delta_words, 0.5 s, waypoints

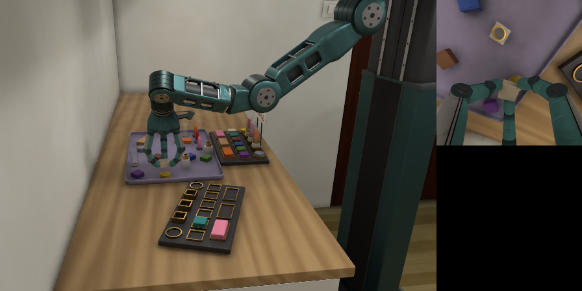R -146 458 1017, 0 100 0, 15 0 -99, 28, tips 0 -20 152, 20 12 152, -20 12 152. Base. Camera 510, 1 37 93, 100 -2 0

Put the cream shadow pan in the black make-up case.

R right 64 up 9 near 186 ccw 36 close 15t500509496i487493494m513492494 B500500500
